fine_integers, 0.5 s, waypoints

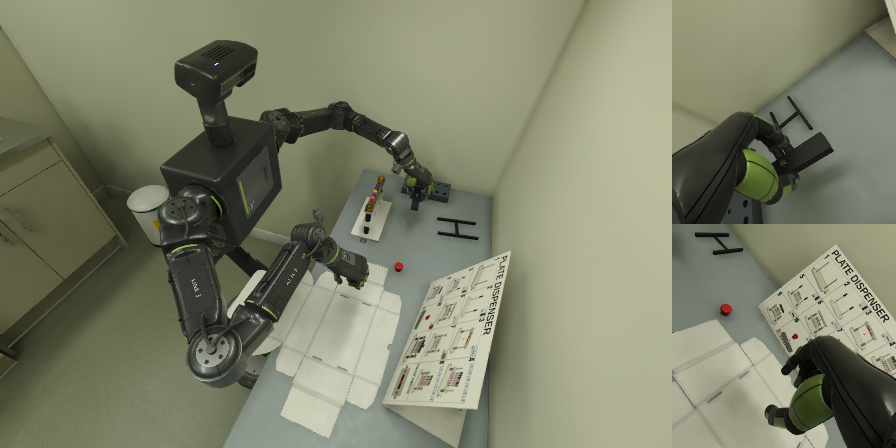R 414 -104 172, 0 0 -100, 94 33 0, 28, tips 15 17 124, 15 76 125, 6 43 74, -10 40 66, -21 39 59. L 532 346 142, 1 1 -100, -100 -6 -1, 20, tips 16 -29 124, 24 -64 125, 7 -64 125, -10 -40 59, -21 -39 53. Base. Camera 524 -580 897, -22 66 -72, 95 32 1
41380,-10436,17220,-18111,-25649,19,2763,1523,1709,12438,1480,7618,12533,623,4325,7390,-969,3993,6583,-2121,3863,5939,53183,34557,14175,-22756,21491,28,2001,1552,-2934,12373,2359,-6424,12528,665,-6444,12489,-961,-3966,5872,-2095,-3901,5328,0,0,0

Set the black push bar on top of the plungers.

41375,-10442,17217,-18104,-25642,25,2739,1499,1633,12436,1453,7671,12532,622,4331,7407,-974,3984,6581,-2078,3873,5884,41956,32488,17984,-22182,22234,73,503,1705,-4430,11939,2292,-5692,12338,551,-5730,12228,-1008,-4109,5669,-2122,-4097,5079,3,-11,-3
